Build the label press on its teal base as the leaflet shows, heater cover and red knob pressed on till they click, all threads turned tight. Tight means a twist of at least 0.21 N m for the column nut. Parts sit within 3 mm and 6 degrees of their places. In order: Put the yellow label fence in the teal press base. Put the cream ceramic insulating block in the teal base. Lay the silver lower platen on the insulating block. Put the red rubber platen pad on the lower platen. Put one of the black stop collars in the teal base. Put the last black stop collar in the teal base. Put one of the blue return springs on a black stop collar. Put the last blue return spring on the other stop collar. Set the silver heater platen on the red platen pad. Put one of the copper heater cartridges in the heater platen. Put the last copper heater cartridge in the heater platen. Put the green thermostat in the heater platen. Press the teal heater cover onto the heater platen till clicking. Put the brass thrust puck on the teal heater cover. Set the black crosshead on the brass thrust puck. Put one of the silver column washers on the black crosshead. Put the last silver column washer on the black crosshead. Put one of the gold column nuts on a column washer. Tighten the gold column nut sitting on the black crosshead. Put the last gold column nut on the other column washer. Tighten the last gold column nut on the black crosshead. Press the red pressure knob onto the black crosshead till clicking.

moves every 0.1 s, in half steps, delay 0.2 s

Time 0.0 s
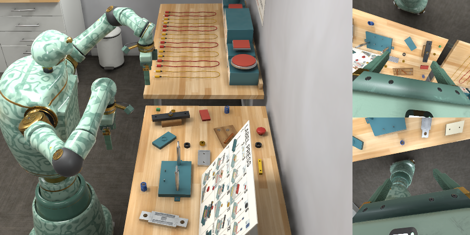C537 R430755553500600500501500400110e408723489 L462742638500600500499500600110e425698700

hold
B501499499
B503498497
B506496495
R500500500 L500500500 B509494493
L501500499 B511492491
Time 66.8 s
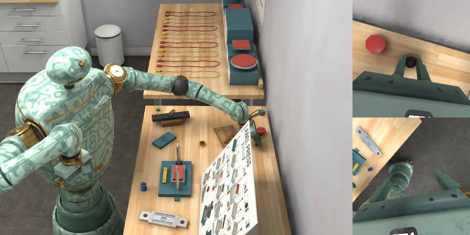C537 R411752488499600500445500416110e350721458 L586831629550587501501501400027e495765657

L410444454500500503500
L407446449
L406446443500504503500
L407446439500520503500
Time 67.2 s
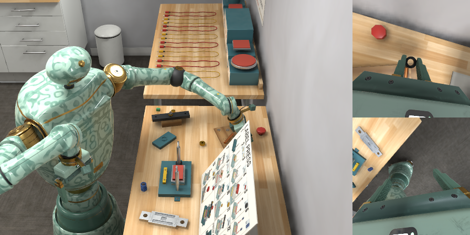C537 R411752488499600500445500416110e350721458 L572818621550586501501501400027e491760670

L409448434500540503500
L410448430501556501500
L409448424501562501500e498478511
L409450421500564503500
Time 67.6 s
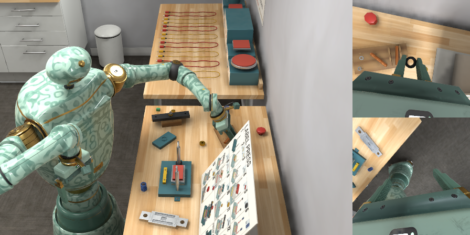C537 R411752488499600500445500416110e350721458 L552806608550586493486501401027e489755675

L411454420499564501500
L408458417499566501500
L409464416500566503500
L406470413501566501500
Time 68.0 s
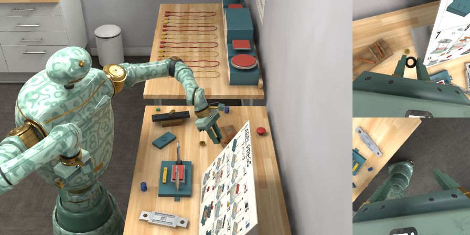C537 R411752488499600500445500416110e350721458 L533795591542586472442501419027e489752676

L402478412500566500500
L402486415500566500500
L403496419499564501500
L410504427499558501500
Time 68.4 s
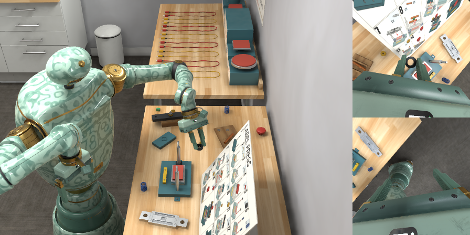C537 R411752488499600500445500416110e350721458 L512788573523587456410501456027e494753668

L423512442500548500500
L451520464500532500500
L479522487499514501500
L494514497499504501500
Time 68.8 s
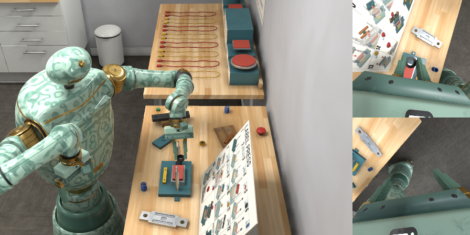C537 R411752488499600500445500416110e350721458 L493789557503587451400501497027e498757655

L499504501
hold
hold
L500504500
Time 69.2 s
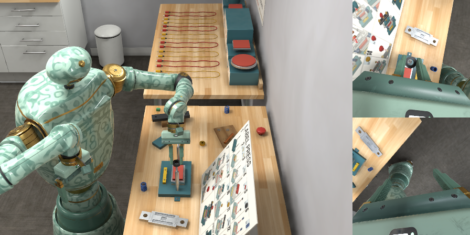C537 R411752488500600500445500416110e350721458 L490792555499587450400501503027e497760653

L499508499
L499512499
L500516500
L500524500
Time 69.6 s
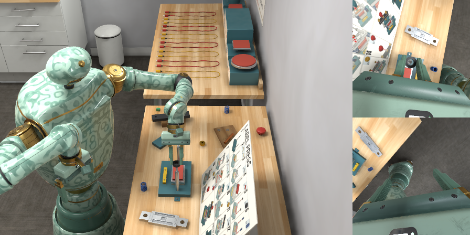C537 R411752488500600500445500416110e350721458 L490793555499587451400501503027e497760653

L499530501
L499528501
L499526501
L500526500
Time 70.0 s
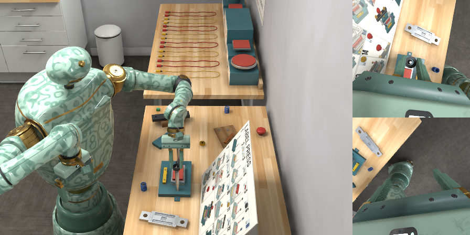C537 R411752488500600500445500416110e350721458 L490799555499587451400501503027e496763654

L500528500
L499542501
L499558501
L500568500
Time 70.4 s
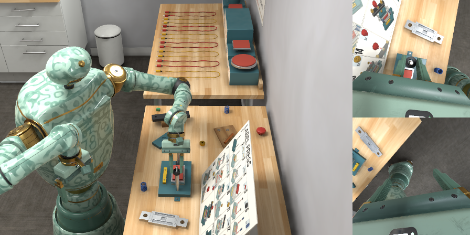C537 R411752488500600500445500416110e350721458 L490805555499587451400501503027e495766654

L499570501
L499562501
L499550501
L500536500
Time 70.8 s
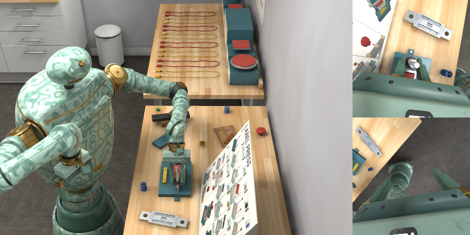C537 R411752488500600500445500416110e350721458 L490819555499587451400501503027e492773655

L500522500
L499512501
hold
hold
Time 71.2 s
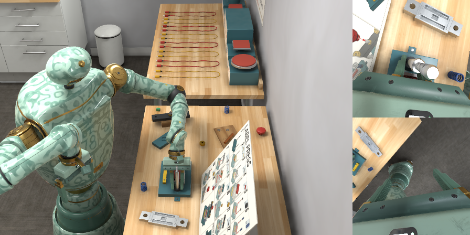C537 R411752488500600500445500416110e350721458 L490828555499587451400501503027e490777655

L500500500500500500521
hold
hold
hold
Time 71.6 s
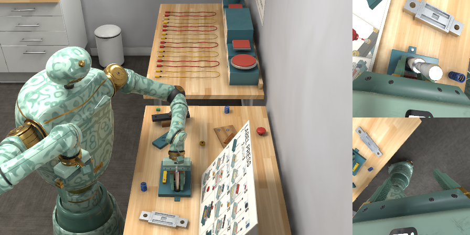C537 R411752488500600500445500416110e350721458 L490829555499587451400501503029e489778655

L499494501
L497480503
L500464508
L503442524
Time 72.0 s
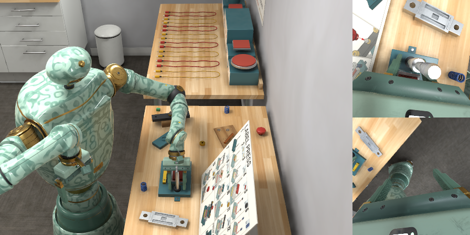C537 R411752488499600500445500416110e350721458 L490828556499587451400501503048e489777655

L506426541500496500496
L519412554500480500500
L533404559499460501500
L550410567499446501500
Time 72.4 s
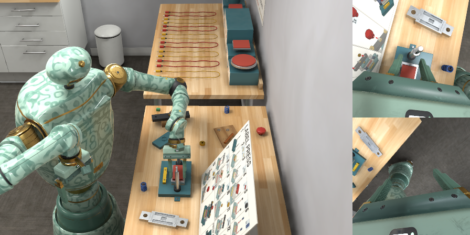C537 R411752488500600500445500416110e350721458 L492814562501587450400501500044e491771660

L564424573499438501500
L574442582499434501500
L579466589499434501500
L581486599499432501500
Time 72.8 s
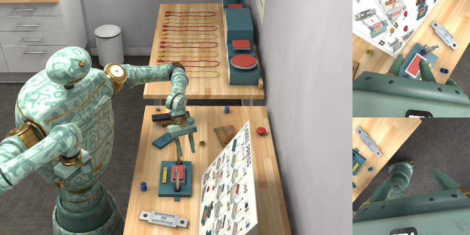C537 R411752488500600500445500416110e350721458 L504796577521586454409500459044e490757673

L578504605500432500500
L571518609500432500500
L561526611500434500500
L556530614500432500500
